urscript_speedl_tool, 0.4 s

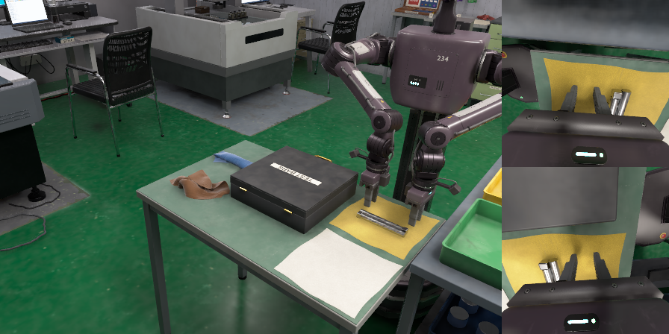R 408 776 1182, 0 100 0, 67 0 74, 31. L 521 774 1077, 0 100 0, -67 0 -74, 30. Base. Camera 797, 1 48 88, 100 -1 0

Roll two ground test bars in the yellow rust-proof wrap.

speedl(in_tool([0.001, -0.001, 0.020, 0.00, 0.00, 0.02]), a=5) # right
rq_move(184) # right
speedl(in_tool([0.000, 0.000, 0.021, 0.00, 0.00, 0.00]), a=5) # left
rq_move(185) # left
set_base([0.000, 0.000, 0.000])
